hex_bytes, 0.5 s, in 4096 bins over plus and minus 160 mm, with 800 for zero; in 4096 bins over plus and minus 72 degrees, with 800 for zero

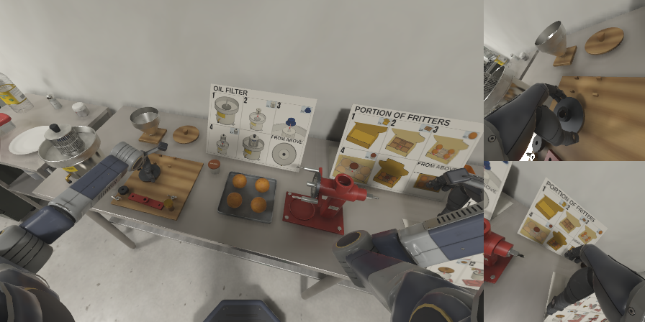R 477 454 245, 0 100 0, 42 0 91, 96, tips 15 -12 123, 21 106 124, 4 106 125, -13 107 122, -28 104 102. L -364 651 490, 4 100 -1, 51 -3 -86, 75, tips 15 -3 125, 24 -92 126, 6 -93 125, -10 -41 58, -21 -41 52. Base. Head 0 50. Camera 1525, 0 77 64, 100 0 0

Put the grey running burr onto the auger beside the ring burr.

7FE7FB7FE800800800000800800800800800800800800800800800800800800800BC0B5E5A16869757F95E98008008008008008008008008007FB7F07F2800800800800800800800800
